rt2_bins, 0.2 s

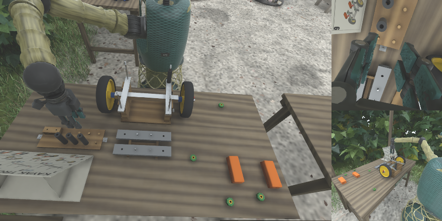R 785 -421 204, -1 0 -100, -99 11 1, 38. Base. Camera 1142 -130 768, -57 11 -82, 9 99 8

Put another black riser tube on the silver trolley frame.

0 136 116 109 128 128 128 169 128 128 128
